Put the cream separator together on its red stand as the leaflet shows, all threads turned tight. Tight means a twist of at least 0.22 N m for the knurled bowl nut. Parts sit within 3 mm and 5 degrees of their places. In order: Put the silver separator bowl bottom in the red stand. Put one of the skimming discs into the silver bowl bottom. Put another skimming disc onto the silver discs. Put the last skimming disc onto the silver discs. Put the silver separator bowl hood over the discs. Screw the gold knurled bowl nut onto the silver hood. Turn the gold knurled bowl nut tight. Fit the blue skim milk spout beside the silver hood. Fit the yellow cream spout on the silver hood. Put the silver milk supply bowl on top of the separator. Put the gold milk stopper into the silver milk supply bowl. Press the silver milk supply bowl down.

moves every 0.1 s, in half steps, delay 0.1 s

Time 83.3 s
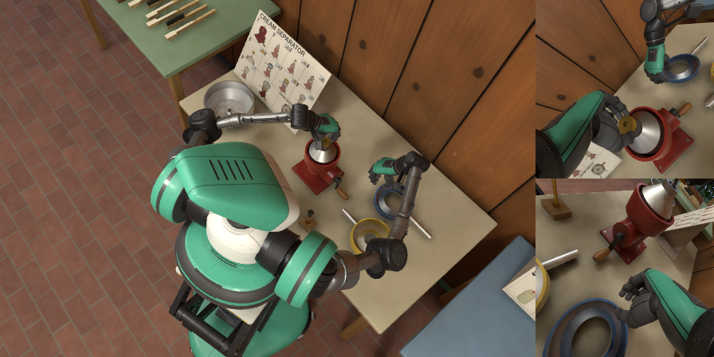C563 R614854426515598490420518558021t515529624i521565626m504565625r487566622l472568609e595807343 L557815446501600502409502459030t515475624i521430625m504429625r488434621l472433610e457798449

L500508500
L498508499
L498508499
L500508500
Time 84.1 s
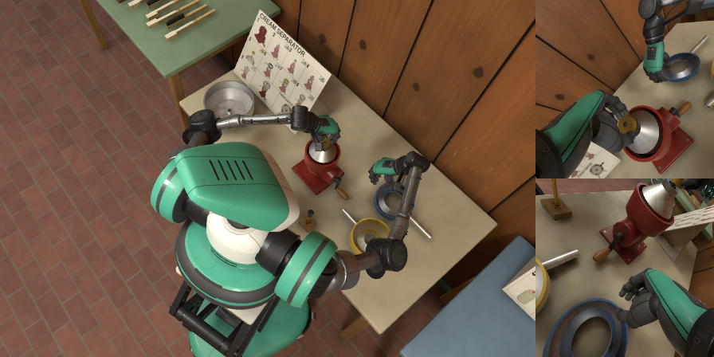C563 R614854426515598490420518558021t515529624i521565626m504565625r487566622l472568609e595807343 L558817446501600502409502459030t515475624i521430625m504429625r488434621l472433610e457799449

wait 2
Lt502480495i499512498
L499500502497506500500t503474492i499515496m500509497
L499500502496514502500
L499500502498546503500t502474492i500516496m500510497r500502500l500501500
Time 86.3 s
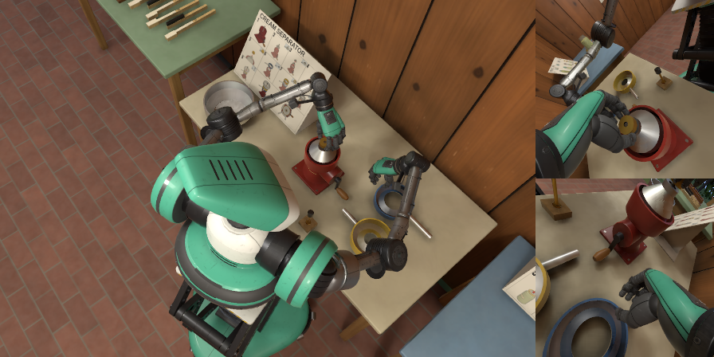C563 R614854426515598490420518558021t515529624i521565626m504565625r487566622l472568609e596807343 L557817447500600500445500584037t516479625i521428625m504427624r487433621l472431610e474792447

L500498497500400500500t500502500i500499500
L500498500498400499500r500496500l500496500
L500500500500398497500m500499500r500495500l500494500
L498500499500398500500
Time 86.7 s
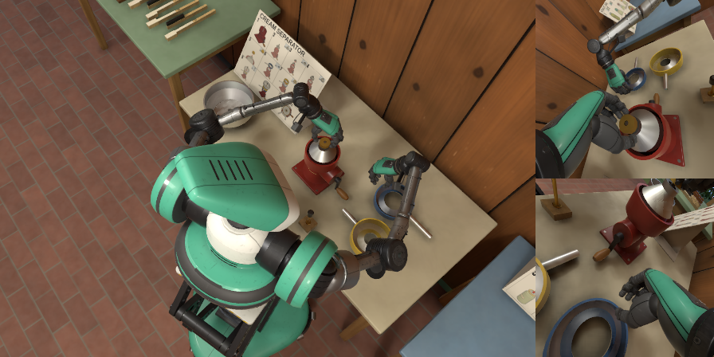C563 R614854426515598490420518558021t515529624i521565626m504565625r487566622l472568609e596807343 L557817447499600500405499532040t516481625i521426625m504427624r487430621l472427610e458799449

L500500497500400500500
L501498498500400500500
L501498498498398499500
L500498500500398500500i500502500
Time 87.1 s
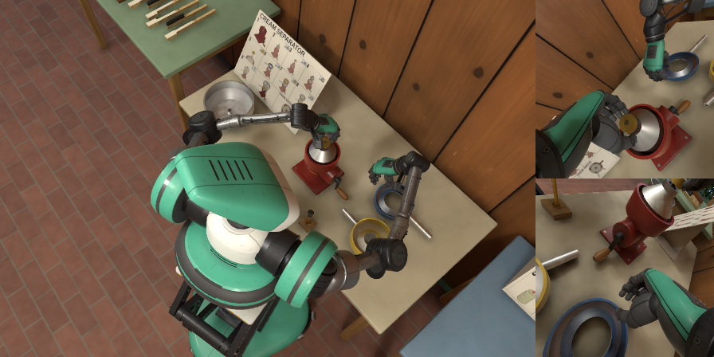C563 R614854426515598490420518558021t515529624i521565626m504565625r487566622l472568609e595807343 L557817447500600500413500450041t516481625i521425625m504426625r487426621l472423610e457800448

L500500500499398502500i500501500
L501500498499398502500
L502500494499400502500
L502502494499400502500
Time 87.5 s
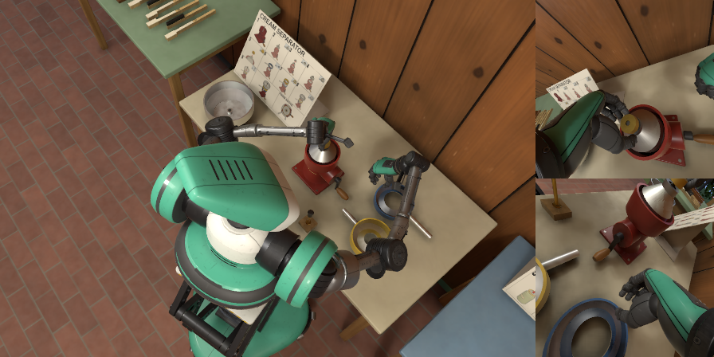C563 R614854426515598489420518558021t515529624i521565626m504565625r487566622l472568609e595807343 L557817446502600499471499404041t516482625i521426625m504426625r487426621l472422610e471801444

L498500499500412503500t499494500m500503501r500504500l500503500
L493496507500442503500i500501500m500499501r500505500l500504500
L496496502500474500500t499494499r500505500
Lt500497499i500502500m500501500r500503500l501505500
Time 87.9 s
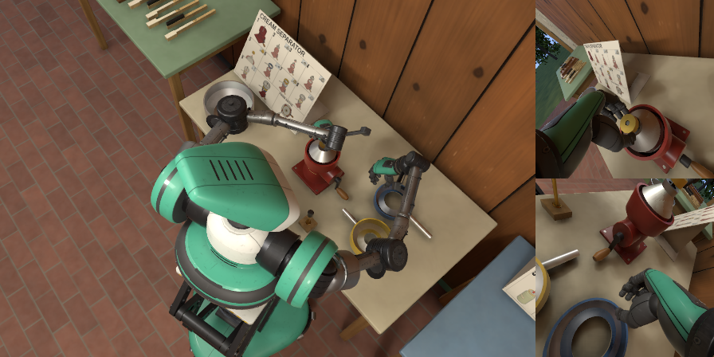C563 R614854426515598490420518558021t515529624i521565626m504565625r487566622l472568609e595807343 L557818446501600500524500403036t515477625i521426625m504426626r487430621l472426610e481777446

Lt501488497i499507499m500506499
Lt502476493i499513497m500509498
Lt503467488i499517496m500509497
L499498502499502502500
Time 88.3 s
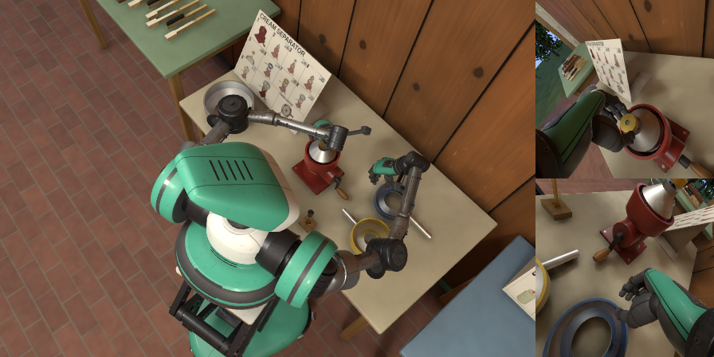C563 R614854426515598490420518558021t515529624i521565626m504565625r487566622l472568609e595807343 L557817446502600500525500403030t515474624i521428625m504431625r488432621l473430610e482777446

L499498502500508503500i500519495m500507498r500502500l500502500
L500498503500526503500t503471489i500519495
L500498503499560502500t503473490i500518495m501506498
L499498502500588500500t503476492i499516496
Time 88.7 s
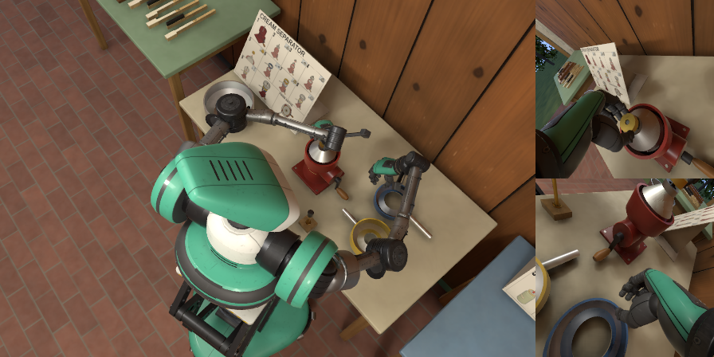C563 R614854426515598490420518558021t515529624i521565626m504565625r487566622l472568609e595807343 L557817446500600500511500401029t514473624i521428625m503431625r488434621l473431610e481776447

L499498502500600500500t504478493i499515496m501505498
L500498500500602500500t504480494i499514497m500505499
L500498500500600500500i499513497
L501498498500600500500t503481495m500504499
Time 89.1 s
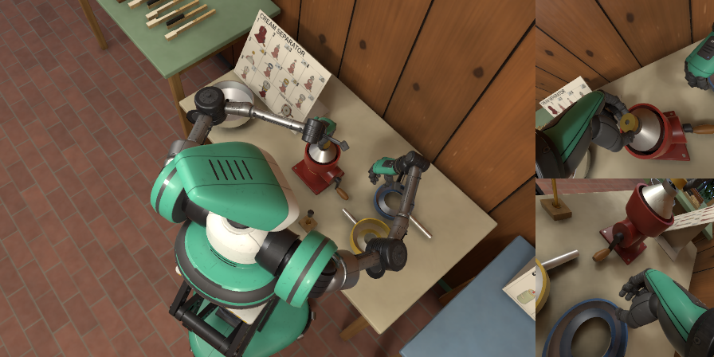C563 R613854426515598490420518558021t515529624i521565626m504565625r487566622l472568609e595807343 L557818447499600500442499419029t515473624i521427625m504431625r488434621l473432610e464776453

L501498498500600500500t502482495
L500498497498602499500
L500498497498600499500
L500498497500600500500m501505498
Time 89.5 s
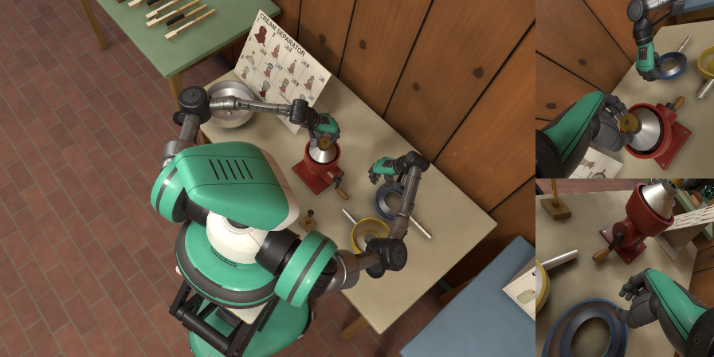C563 R613854426515598489420518558021t515529624i521565626m504565625r487566622l472568609e595807343 L557818447498600500404499471030t514473624i520427625m504430625r488434621l473432610e451778455

L500498497500600500500t504481494
L500498497500600500500
L499498494500600500500t504480494i500514497m500506498
L499498494500602500500t504479494i500515497
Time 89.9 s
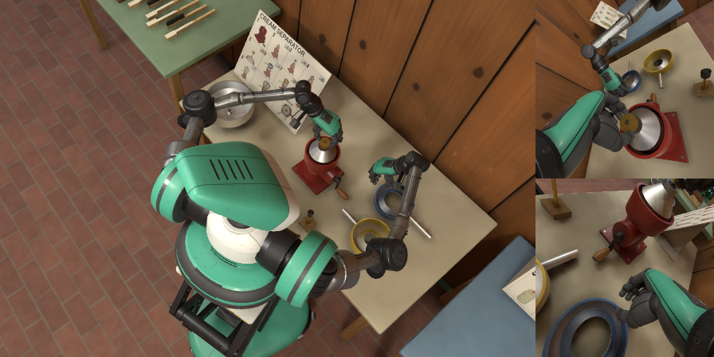C563 R614854426515598489420518558021t515529624i521565626m504565625r487566622l472568609e596807343 L557818447500600501414499551030t514473624i520427625m504430625r488434621l473432610e455782454

L498498496502602501500t504478493
L496498495502592501500
L496498495500566503500
L497498498500544503500t505479494i500514497
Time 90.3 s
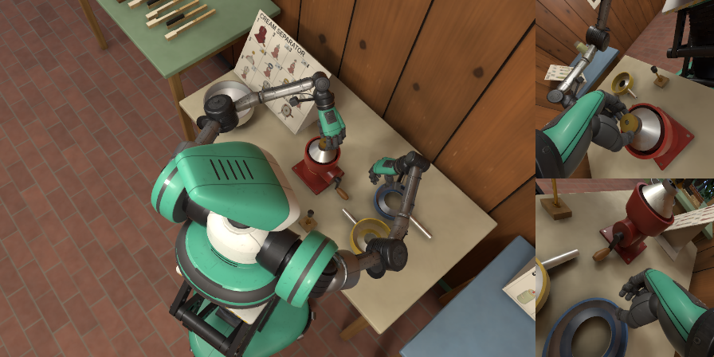C563 R614854426515598489420518558021t515529624i521565626m504565625r487566622l472568609e596807343 L557818447502600501460500592029t514473624i521428625m503431625r488434621l473432610e472782450

L497498498502536501500
L494498498502534501500t504480494i500513497m501505499
L494498498500534503500
L496498499502528504500t502488497i500508498m500503499
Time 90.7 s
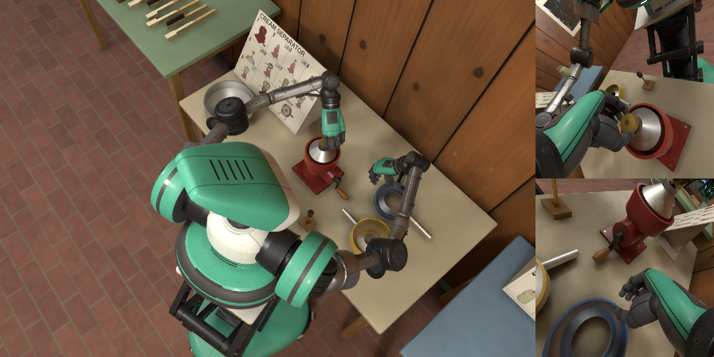C563 R614854426515598489420518558021t515529624i521565626m504565625r487566622l472568609e595807343 L558817447503600500492501600030t514474624i521428625m504431625r488434621l473432610e480780446

Lt501498500i500501500m500501500
L496498499t500501500i500499500m500499500r500499500l500499500
Lt500501500i500498500m500498500r500498500l500498500
L497500500502498501500t500501500i500498500m500498500r500497500l500497500
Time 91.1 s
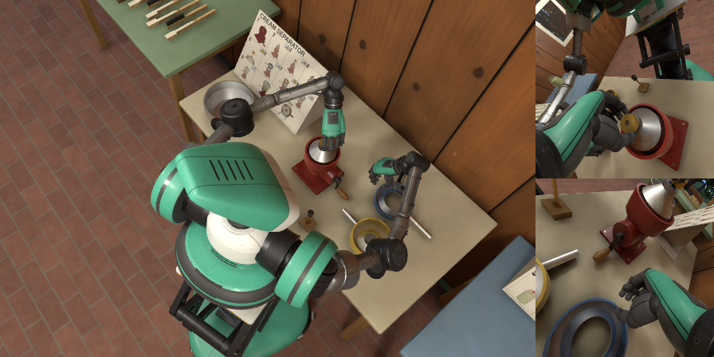C563 R614854426515598490420518558021t515529624i521565626m504565625r487566622l472568609e595807343 L558817447503600500501500600033t514476624i521426626m504430625r488433621l473431610e485778444

Lt500502500i500498500m500497500r500497500l500497500
L500500500500482500500t500503500i500498500r500497500l500497500
L500500500500444500500t501504500i499500500r500495500l500495500
L499500502500412500500i500501500r500495500l500495500
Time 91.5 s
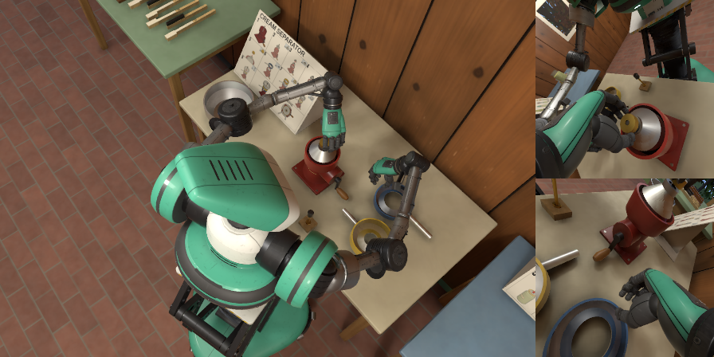C563 R614854426515598490420518558021t515529624i521565626m504565625r487566622l472568609e595807343 L558817447502600501489500599038t514478624i521424625m504427625r487429621l473427610e483779445

L497498500500400500500i500502500
L497498500498398499500m500499500
L498498499498398499500
L500500497498398499500
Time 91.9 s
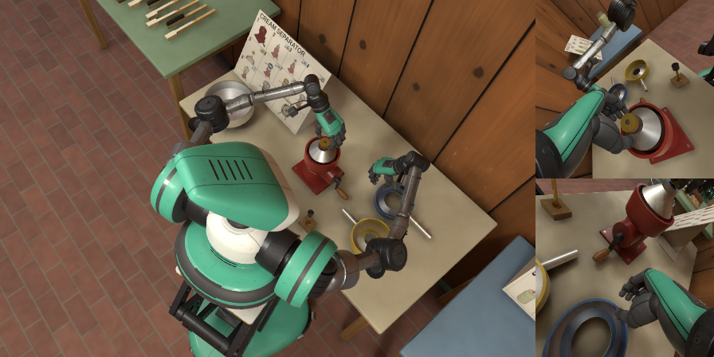C563 R613854426515598490420518558021t515529624i521565626m504565625r487566622l472568609e595807343 L558818448501600502432499574040t515480624i521425625m504426625r487425621l473423610e464785452

L501498498498398499500
L500498500500398497500
L500498497501400498500
L500500497500400500500
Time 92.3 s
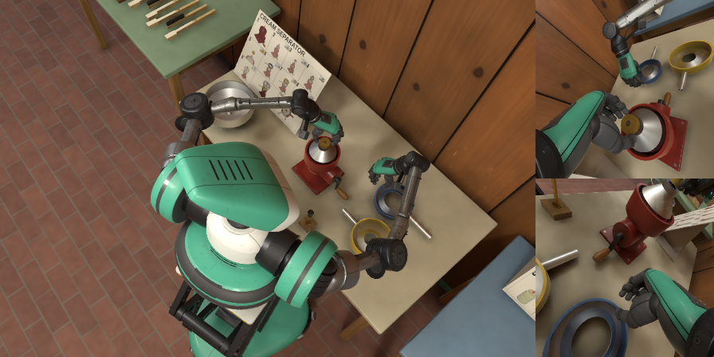C563 R614854426515598490420518558021t515529624i521565626m504565625r487566622l472568609e595807343 L558818448499600502400499506040t515481624i521426625m504425625r487425621l473423610e452785454

L501498498500398500500
L503498500500398500500
L503498500500398500500
L502500501500398500500
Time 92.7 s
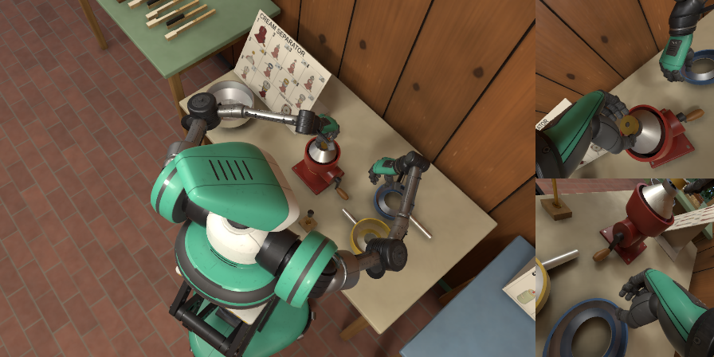C563 R614854426515598490420518558021t515529624i521565626m504565625r487566622l472568609e595807343 L558818447499600500429499429040t515481624i521426625m504425625r487425621l473423610e458784453

L500500500500398500500
L500500500500398503500
L500500497500400503500i500502500m500501500r500501500l500499500
L500500497499424502500i500505500m500505500r500505500l500503500
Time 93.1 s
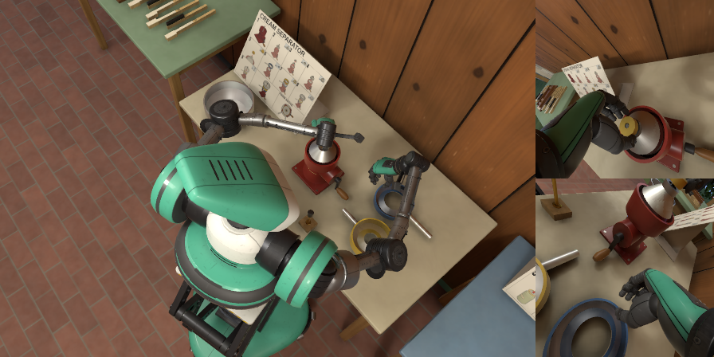C563 R614854426515598490420518558021t515529624i521565626m504565625r487566622l472568609e595807343 L558818447500600498497498400041t515481624i521426625m504425625r487425621l473423610e475785448

L497496500502460501500i500505500
L497496500500484500500i500505500m500505500r500505500
L497498500499496502500t501494499m500501499r500503500l500505500
Lt502482497i499508498m500503499r500505500l500507500
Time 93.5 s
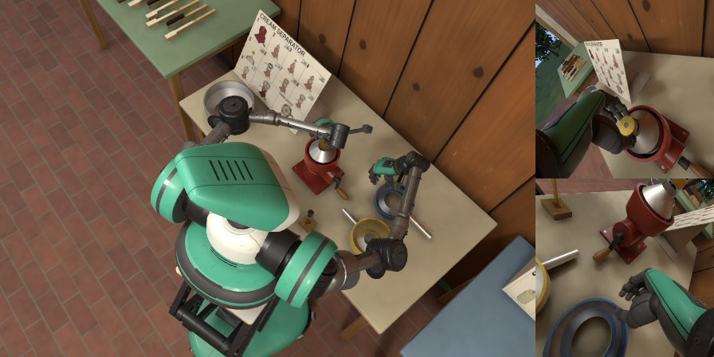C563 R614854426515598490420518558021t515529624i521565626m504565625r487566622l472568609e595807343 L558818447501600499525498403035t515481624i521431626m504431625r488431621l473426610e482777445

Lt502471492i499513496m501506498
Lt502469490i499516495m501507498
L499500502503504500500t502470490
L499500502503510500500i500518495m500509498r500502500l500503500
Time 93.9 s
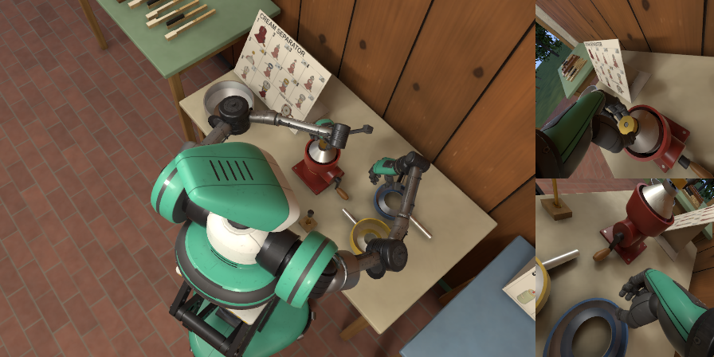C563 R614854426515598490420518558021t515529624i521565626m504565625r487566622l472568609e595807343 L558818447500600499524499403030t515476624i521432625m504431625r488435621l473433610e483777445

L499498502503538500500t502474492i500517495m500508498
L499500502500574500500t501477493i499514496
L498500503500594500500t501480495i499512497m500507498
L498500503500600500500t501484496i499510497m500505498
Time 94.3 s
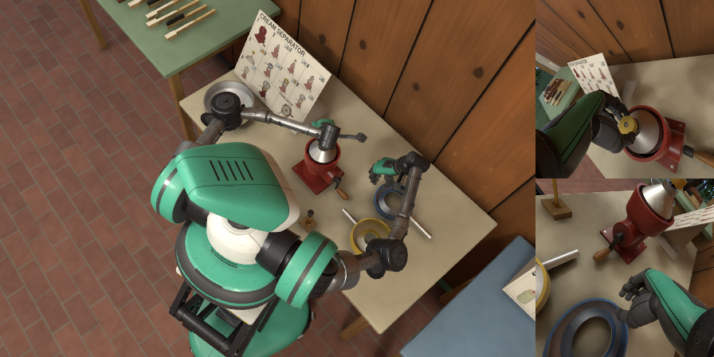C563 R614854426515598490420518558021t515529624i521565626m504565625r487566622l472568609e595807343 L558818447500600500487500401030t515477624i521432626m504432625r488437621l473435610e476776449

L498500503500602500500t500485497i500508498
L499498502500602500500t499487497m501503499
L499498502501600498500t499486497
L499500502501600498500t499485497i499509498m500504499
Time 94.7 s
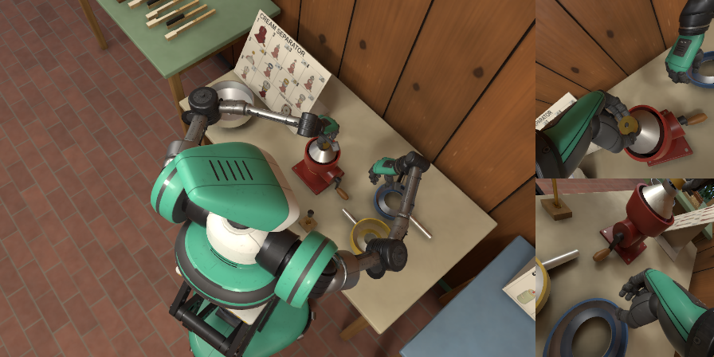C563 R614854426515598490420518558021t515529624i521565626m504565625r487566622l472568609e595807343 L558818447499600500423499436031t516478624i522432625m504432625r488437621l473435610e459777454

L498498503500602500500t499483496i499510497
L499498504500602500500
L500498503500600497500t498484496
L500498503500600497500
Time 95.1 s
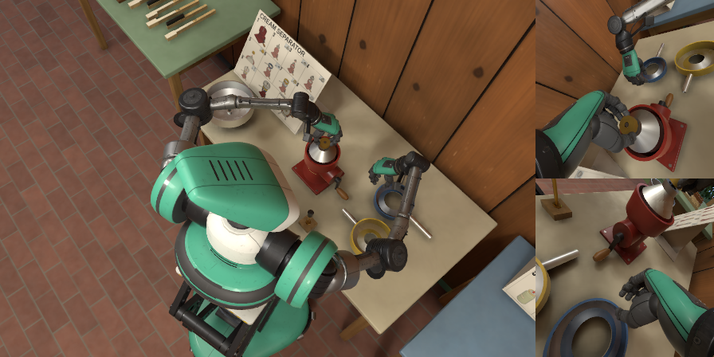C563 R614854426515598490420518558021t515529624i521565626m504565625r487566622l472568609e595807343 L558818446498600501400498505031t516477624i521431625m504432625r488437621l473435610e452780455

L500498503500600500500
L502498504500600500500t498483496i499511497m501505498
L502500501498602499500i499512497m501506498
L502500501498602499500t498482496
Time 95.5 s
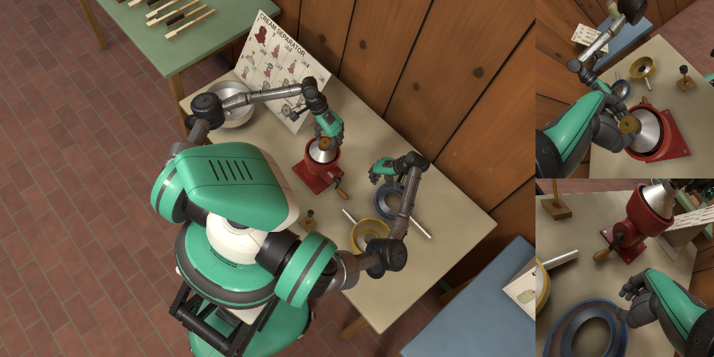C563 R613854426515598490420518558021t515529624i521565626m504565625r487566622l472568609e595807343 L557818447499600501424498564031t516477624i521431625m504432625r488437621l473435610e461783453

L502498501500602500500
L503498500501600498500t498484496i500511497m500505498
L501500496500570500500t499493498i500505499m500503499
L499500492500524500500t500501500i499500500m500501500
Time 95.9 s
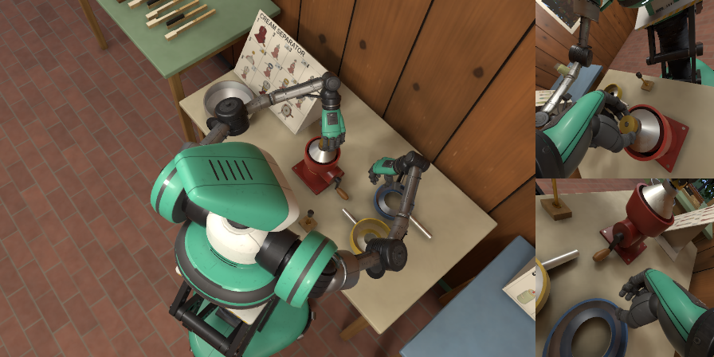C563 R613854426515598490420518558021t515529624i521565626m504565625r487566622l472568609e595807343 L557818447501600501494499600031t516477624i522431625m504431625r488437621l473435610e481780446

L499500492500472500500t500501500i499499500m500499500r500499500l500499500
L499500494498430499500t500500499i500497500m500497500r500498500l500498500
L498500499500406497500t501500500i500496500m500496500r500497500l500497500
L497498500500398497500t501501500i500496500m500496500r500496500l500496500
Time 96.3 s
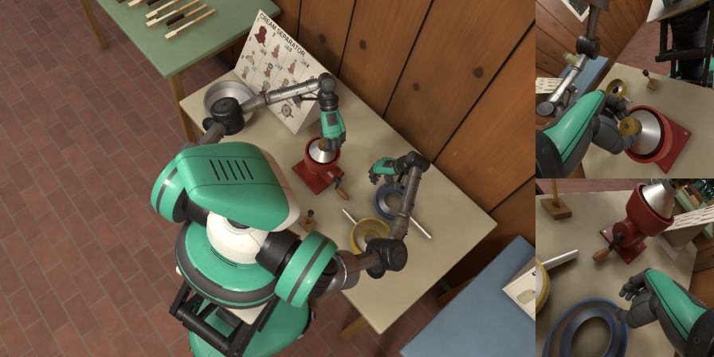C563 R614854426515598490420518558021t515529624i521565626m504565625r487566622l472568609e595807343 L557818446500600501466499594037t515481624i521430625m504430625r488435621l473434610e477782448

L498498499498398499500
L500498497500398500500i500498500m500498500r500494500l500494500
L501498498500398500500t499499500r500493500l500492500
L500498500500398497500
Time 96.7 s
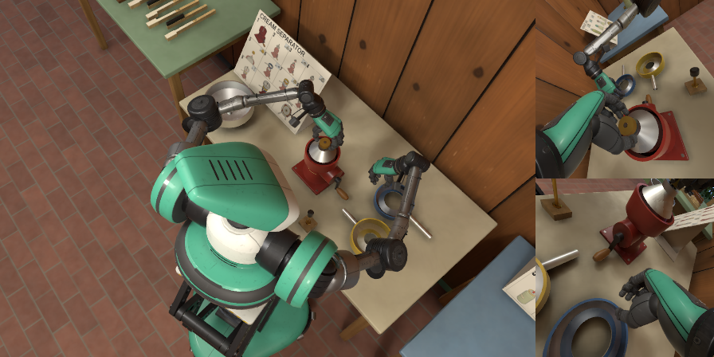C563 R614854426515598490420518558021t515529624i521565626m504565625r487566622l472568609e595807343 L557818446499600502415498553041t516482624i521426625m504427625r487431621l473430610e458786453

L498498499501400498500
L500498497500400500500
L501500498500398500500
L501500498501398498500
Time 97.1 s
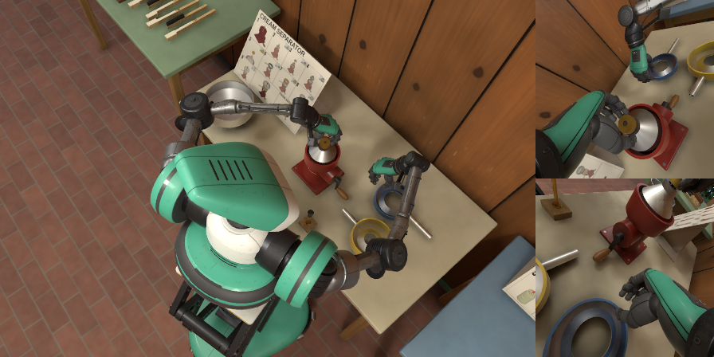C563 R613854426515598490420518558021t515529624i521565626m504565625r487566622l472568609e595807343 L557818446497600500404498471041t515481624i521425625m504425625r487425621l473423610e452784454

L500498500501398498500
L500498500500398500500
L500500500500398500500
L500500500499398502500i500501500
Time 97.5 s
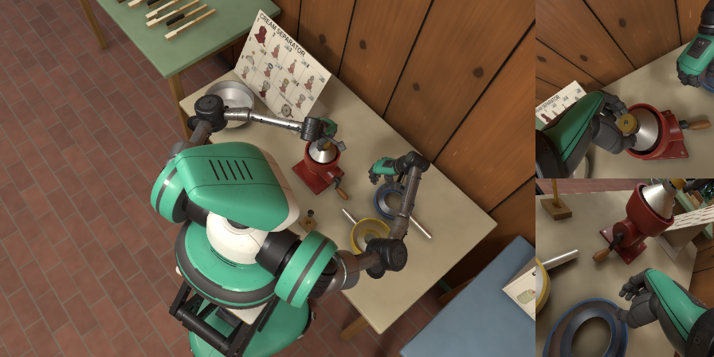C563 R614854426515598489420518558021t515529624i521565626m504565625r487566622l472568609e596807343 L557818446499600498451498413041t515481624i521425625m504425625r487425621l473423610e463785452

L500500497499400502500
L500500497500408503500t500496500m500503500r500503500l500502500
L500500497500438503500t500495500m500504500r500505500l500503500
L497496500500470500500t500495500i500501500m500499500r500505500
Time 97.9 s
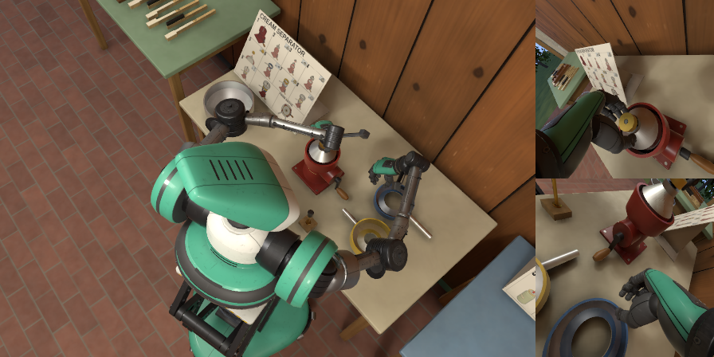C563 R614854426515598489420518558021t515529624i521565626m504565625r487566622l472568609e595807343 L557818446501600498518498402038t515479624i521424626m504427625r488427621l472424610e480782446

Lt500499500i500501500m499500500l500504500
L498498499499498502500t500493498i500506499m500503499r500502500l500504500
Lt501481495i499512498m500507499
Lt503471490i499518496m501509498
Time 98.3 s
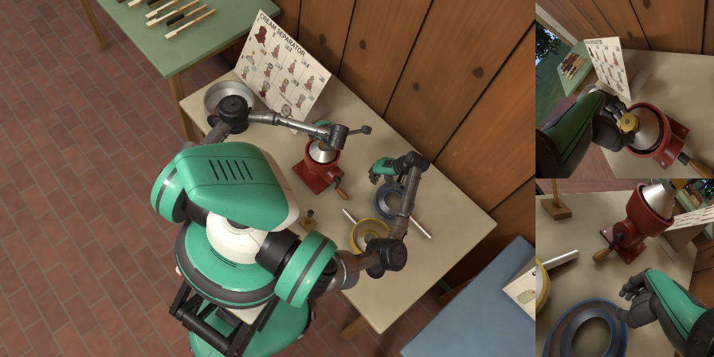C563 R613854426515598490420518558021t515529624i521565626m504565625r487566622l472568609e595807343 L557818446501600498525497403032t515474624i521425625m504429625r488431621l472429610e482777446

L498498499500502500500t503471489i499519495
L498498499503506500500t503471489i500521495m500510497r500502500l500502500
L500498500504518501500
L500498500504552501500t503473489i499520495
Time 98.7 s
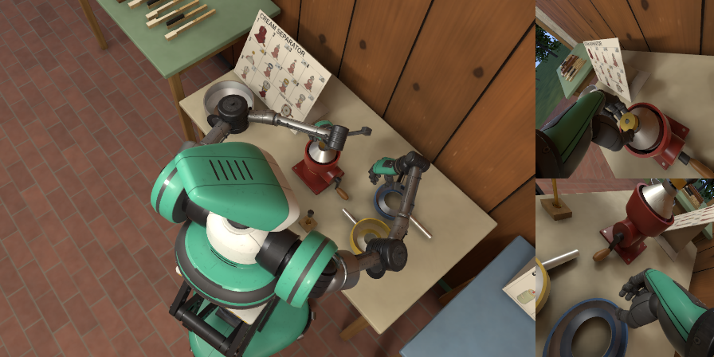C563 R614854426515598490420518558021t515529624i521565626m504565625r487566622l472568609e595807343 L557818446500600498523498403029t515471623i521426625m504429625r488432621l472430610e482776446

L500498500503584500500t503474491i499519496m501508498
L500498500500598500500t503477492i499518496
L500498500500600500500t503479493i500517496m501508498
L501498498500600500500t503481494i499515497m500507498
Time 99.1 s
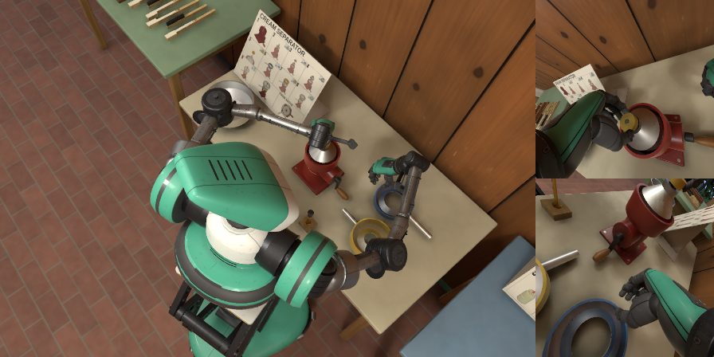C563 R613854426515598490420518558021t515529624i521565626m504565625r487566622l472568609e595807343 L557818446499600500471500404029t514472624i521426626m504429625r488434621l472431610e470775451

L502498497500600500500t503483495i499514497
L502500497498600499500t504485496i499513497
L501498496498602499500m501506498
L501498496500602500500
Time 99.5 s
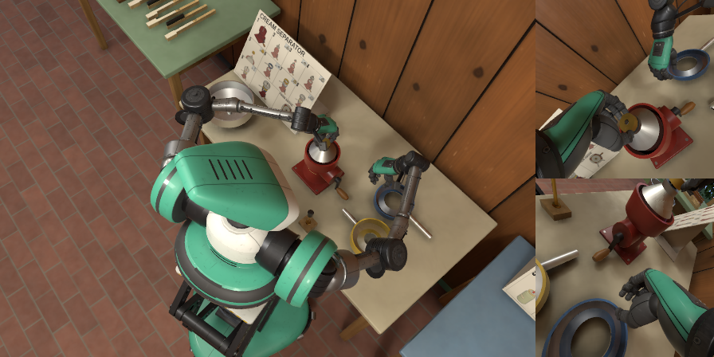C563 R613854426515598489420518558021t515529624i521565626m504565625r487566622l472568609e595807343 L556818446499600500414499450030t513472624i520426626m503429625r488434621l472431610e454777455

L501498496500600500500t504484495
L499498494498600499500t504482495i500514497m501506498
L499498494497600500500t504481494
L500498493499600502500t505480494m501507498
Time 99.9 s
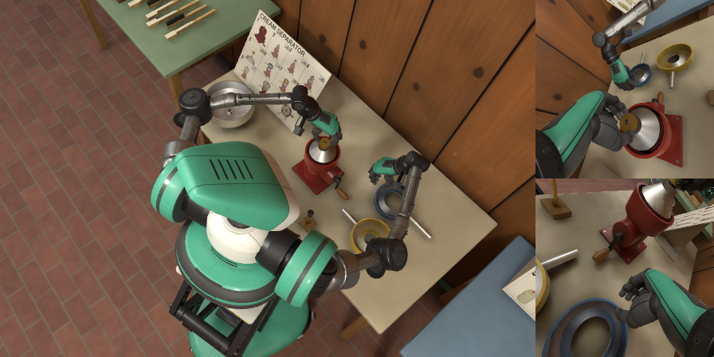C563 R614854426515598489420518558021t515529624i521565626m504565625r487566622l472568609e596807343 L557818447499600501402499522030t514473624i520426625m503430625r488434621l472431610e451780455

L500498493499602502500
L499498492499602502500i500514497
L497500493500602503500
L497500493500602503500
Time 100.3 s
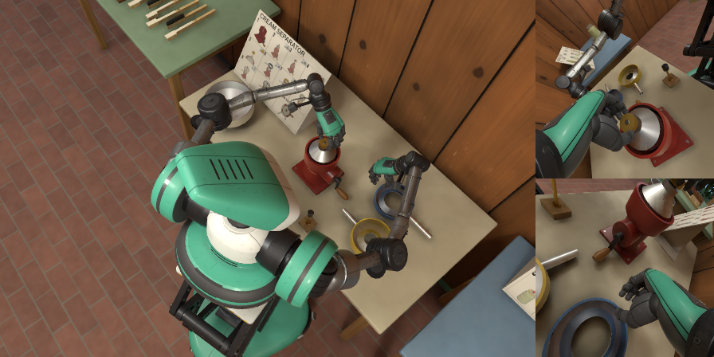C563 R614854426515598489420518558021t515529624i521565626m504565625r487566622l472568609e596807343 L557818448501600502451499587029t514473624i521427625m504430625r488434621l472431610e466782452

L496500495500592503500t503486496i500510498m500504498
L495500497500552503500t501496499i500503500m500501500
L496500499500504503500t499500500i500499500m500499500r500499500l500499500
L496500499499454502500t499500500i500498500m500498500r500498500l500498500
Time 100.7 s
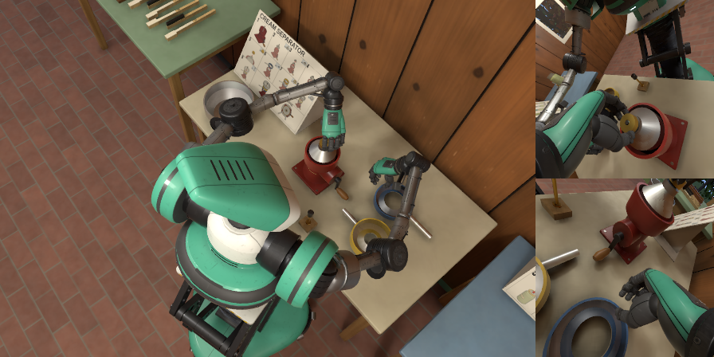C563 R614854426515598490420518558021t515529624i521565626m504565625r487566622l472568609e596807343 L558818447502600501499499600031t514475624i521427626m503430625r488434621l472431610e484778445

L494500501499418502500t500501500i500497500m500497500r500497500l500497500
L496500502497400500500t501501500i500497500m500497500r500497500l500497500
L498500499498396499500t501502500i500497500m500497500r500497500l500497500
L500500497498398499500m500499500
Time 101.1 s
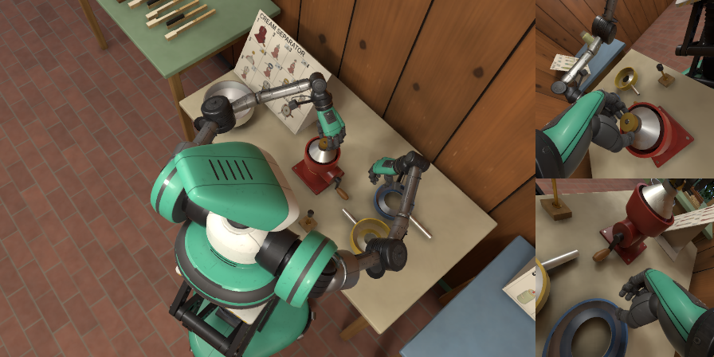C563 R613854426515598490420518558021t515529624i521565626m504565625r487566622l472568609e595807343 L557818448501600502451499587036t514476624i521423626m503427625r488431621l472429610e470784450

L497498498498398499500t501504500i500501500r500495500l500495500
L498498499498398499500i500503500r500496500
L500500497498398499500i500504500
L500500497498398499500
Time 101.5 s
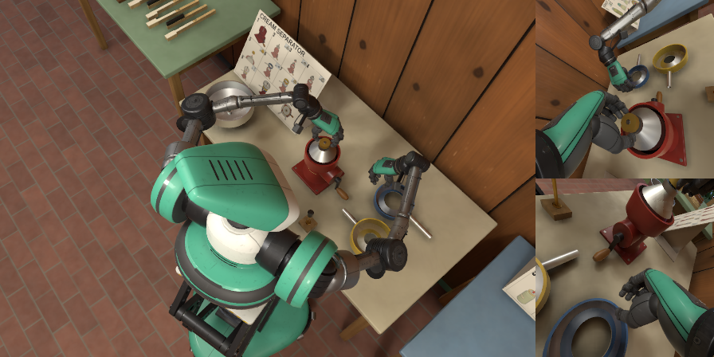C563 R614854426515598490420518558021t515529624i521565626m504565625r487566622l472568609e595807343 L557818448500600502404499529040t515479624i521423626m503426625r488426622l472424610e453785454

L500500497498398499500t500501500i500501500m501500500
L500500500498398499500
L502500501498398499500
L500500500499398502500
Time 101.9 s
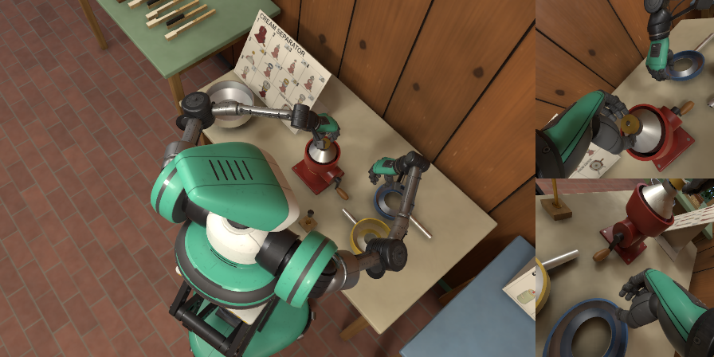C563 R614854426515598490420518558021t515529624i521565626m504565625r487566622l472568609e595807343 L557818447500600500415500447040t515480624i521426626m504426625r488425622l472423610e453784454

L501498498500398500500
L500498500500398500500
L500500500500398500500
L500502497499398502500
